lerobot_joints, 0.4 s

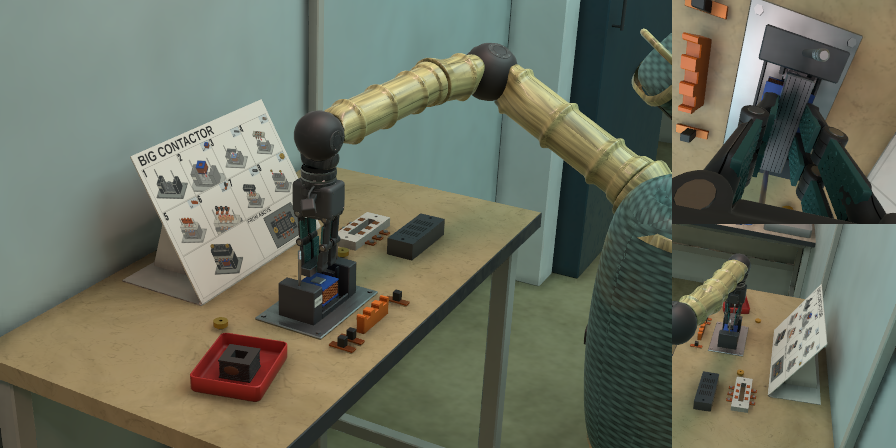R joints 116 19 79 97 -66 -86 -10, 680 99 104, 0 0 -100, 100 -8 0, 22. Torso joints 442. Camera -101 1670 937, 39 -83 -40, -90 -44 1
{"j1.pos": 116.4, "j2.pos": 18.8, "j3.pos": 79.3, "j4.pos": 97.2, "j5.pos": -65.5, "j6.pos": -85.7, "j7.pos": -10.5, "grip.pos": 19, "t1.pos": 442.0}

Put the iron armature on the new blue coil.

{"j1.pos": 115.6, "j2.pos": 19.0, "j3.pos": 78.3, "j4.pos": 98.0, "j5.pos": -66.2, "j6.pos": -84.0, "j7.pos": -10.3, "grip.pos": 9, "t1.pos": 442.1}
